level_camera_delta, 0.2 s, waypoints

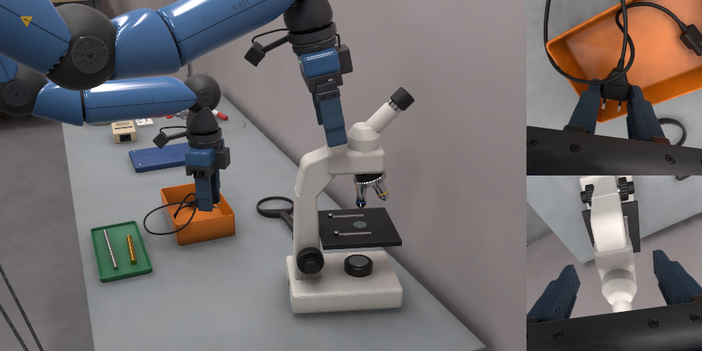R 93 308 864, 20 98 1, -6 0 100, 88. L -126 543 1096, 0 100 -1, 28 1 96, 33. Base. Camera 1411, -1 41 91, 100 3 0

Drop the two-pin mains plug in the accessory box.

R500500500 L499510501501511500481 B500500500
